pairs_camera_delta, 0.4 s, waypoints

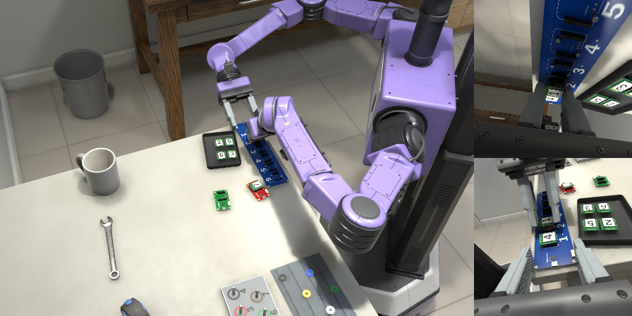R 22 -102 1459, 32 91 -27, -93 26 -25, 59. L 54 -63 1407, -21 19 96, -93 26 -25, 27. Camera 1033, 1 -67 -74

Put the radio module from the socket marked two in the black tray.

R: position x=+0 y=-1 z=+0 rotation rx=-0.1 ry=-0.1 rz=-0.2 grip=-10 | L: position x=+0 y=-4 z=-4 rotation rx=-2.3 ry=+0.6 rz=-0.5 grip=-27
